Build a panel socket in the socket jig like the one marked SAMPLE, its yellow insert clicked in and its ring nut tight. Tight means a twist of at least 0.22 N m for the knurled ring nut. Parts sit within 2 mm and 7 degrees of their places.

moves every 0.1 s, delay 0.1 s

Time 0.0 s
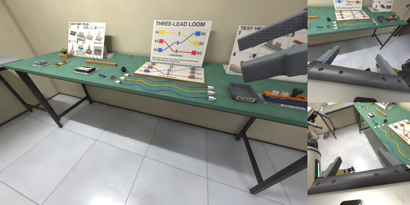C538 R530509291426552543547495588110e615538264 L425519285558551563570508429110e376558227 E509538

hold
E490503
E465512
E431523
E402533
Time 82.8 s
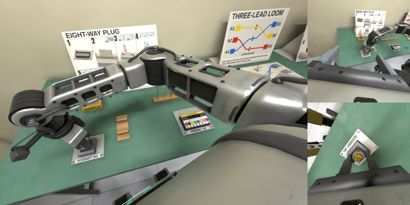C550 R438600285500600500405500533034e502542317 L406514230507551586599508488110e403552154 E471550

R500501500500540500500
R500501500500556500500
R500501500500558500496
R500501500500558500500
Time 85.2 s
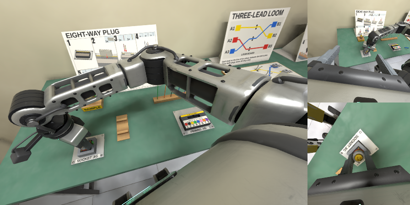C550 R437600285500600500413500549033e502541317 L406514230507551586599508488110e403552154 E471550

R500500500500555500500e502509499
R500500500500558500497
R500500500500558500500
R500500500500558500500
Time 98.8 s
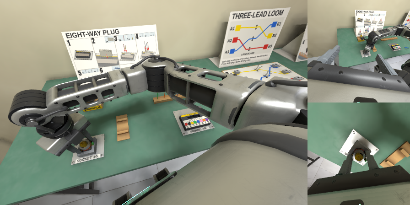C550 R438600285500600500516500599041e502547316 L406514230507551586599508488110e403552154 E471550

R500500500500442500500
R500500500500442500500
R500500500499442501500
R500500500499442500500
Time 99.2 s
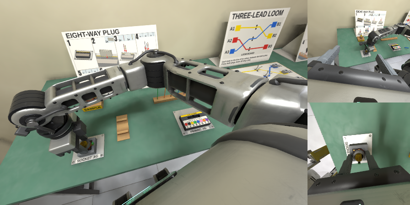C550 R438600284500600500444500583041e502543317 L406514230507551586599508488110e403552154 E471550

R500499500500444500500
R500499500500456500500
R500500500500473500490
R500500500500508500500
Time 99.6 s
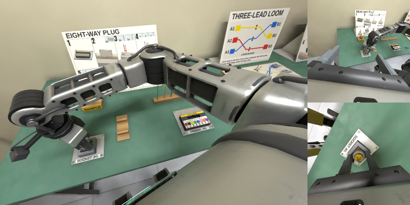C550 R438600285500600500405501533039e501540317 L406514230507551586599508488110e403552154 E471550

R500500500500540500500e501508499
R500500500500555500500
R500500500500558500500
R500500500500558500496
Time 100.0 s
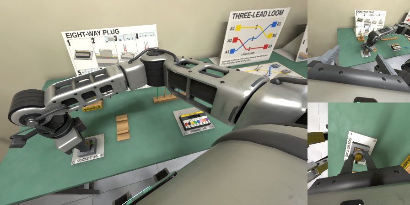C550 R438600285500600500459500591033e502543317 L406514230507551586599508488110e403552154 E471550

R500500500500558500500
R500501500500558500500
R500501500500556500500
R500500500500545500500
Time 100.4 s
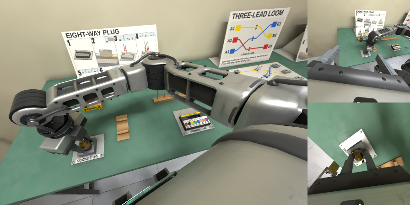C550 R437600285500600499531501595033e502546316 L406514230507551586599508488110e403552154 E471550

R500500499500531499500
R500500499500516499500
R500500499500505500500
hold
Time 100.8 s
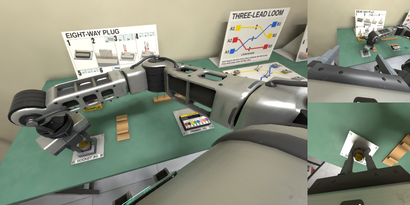C550 R437600285500600500557500582033e502547316 L406514230507551586599508488110e403552154 E471550

hold
R501500499500476500514
R501500499500452500507
R500500500500443500500
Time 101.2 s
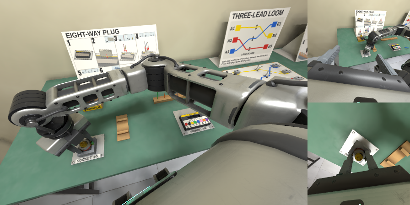C550 R438600284500600500515500599040e502545316 L406514230507551586599508488110e403552154 E471550

R500500501500443500500e501495502
R500500500499443500500
R500500500499442500500
R500499501500442500500
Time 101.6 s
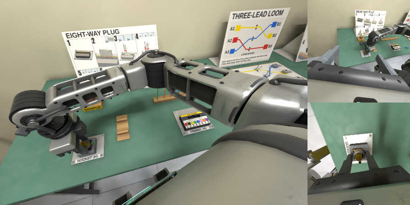C550 R438600284500600499444501583040e502543317 L406514230507551586599508488110e403552154 E471550

R500499500500445501500
R500500500500456501500
R500500500500472500490
R500500500500505500500
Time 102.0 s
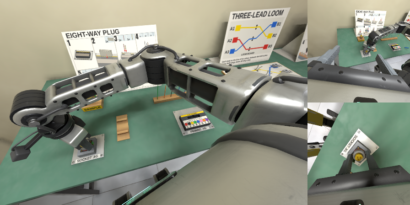C550 R438600284500600500406500533033e502540318 L406514230507551586599508488110e403552154 E471550

R500501500500535500500
R500501500500549500500
R500501500500552499496
R500501500500552500500
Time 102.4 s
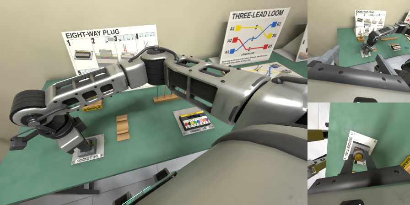C550 R438600285500600500442500582033e502542317 L406514230507551586599508488110e403552154 E471550

R500500500500551500500e501510498
R500500499500551500500
R500501499500552500500
R500501499500552500500
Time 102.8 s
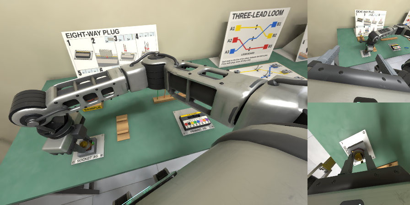C550 R438600285500600500525500597033e502546316 L406514230507551586599508488110e403552154 E471550

R500501500499550500500
R500501500499541500500
R500500499500526500514
R500500499500494500507
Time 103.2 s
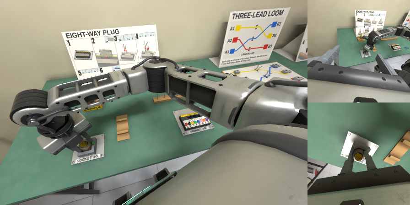C550 R438600285500600500568500574038e503548316 L406514230507551586599508488110e403552154 E471550

R500500500500465500500
R500500501500451500500
R500500500500448500500
R500500500500448500500
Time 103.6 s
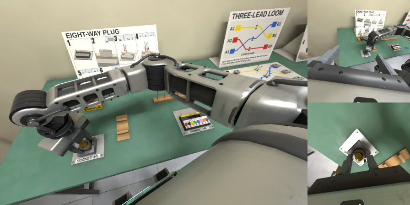C550 R438600284500600500512500599040e502545317 L406514230507551586599508488110e403552154 E471550

R500499500500449500500
R500500500500449500500
R500500500500449500500
R500500500500449501500
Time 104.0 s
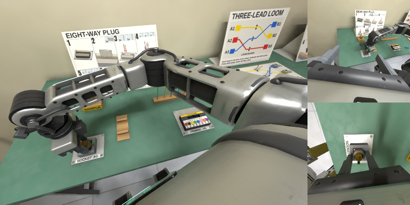C550 R438600284500600500432500574040e502542317 L406514230507551586599508488110e403552154 E471550

R500499500500450501500e500497501
R500499500500459500500
R500500500500471500460
R500500500500485500500
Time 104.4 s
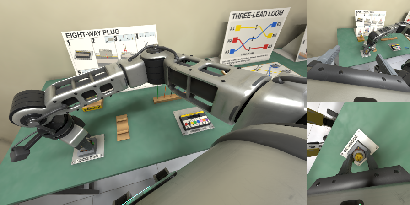C550 R438600284499600500404499529033e502540318 L406514230507551586599508488110e403552154 E471550

R500500500
hold
R500500500500501500500
hold
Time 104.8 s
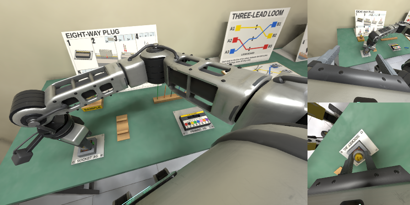C550 R438600284499600500404500528033e502540318 L406514230507551586599508488110e403552154 E471550

hold
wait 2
R500500500500521499500
R500501501500543499500
R501501500500550499500
